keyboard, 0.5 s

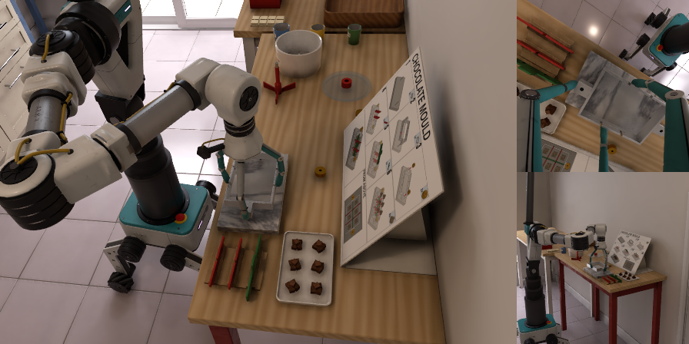R -84 787 659, 0 100 1, 15 -1 99, 120, tips 0 -62 200, 59 36 199, -58 36 199. Base. Camera 847, -6 74 67, 100 8 0

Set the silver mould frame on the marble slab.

> f11 x15
